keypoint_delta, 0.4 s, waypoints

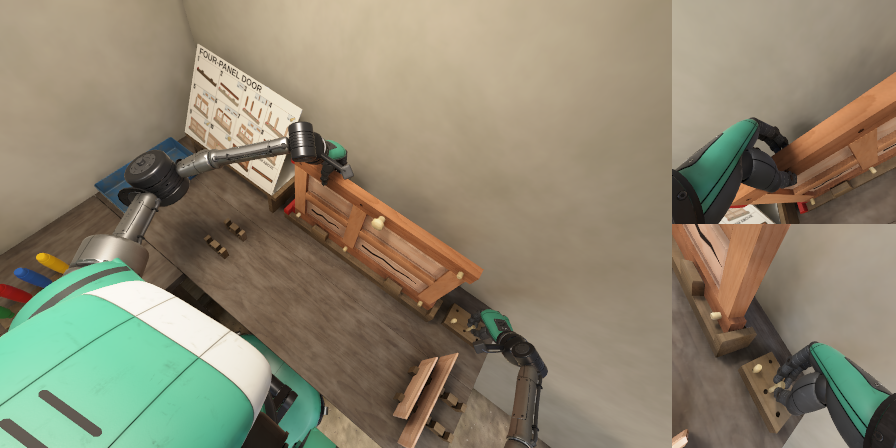R 521 882 168, 0 100 1, 12 -1 99, 2, tips 14 37 124, 24 54 125, 6 54 125, -10 43 56, -22 42 51. L 61 634 504, 1 100 1, -60 1 -80, 26, tips 12 -24 127, 23 -65 124, 6 -65 123, -10 -40 61, -21 -40 55. Base. Camera 964, 10 87 49, 99 -12 0

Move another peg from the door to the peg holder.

R498504498503499507502499498t501516494i498492497m500492496r500500500l500500500 L499500500510500512492500487t500491499i500504499m499504499r500500500l500500500 B500500500
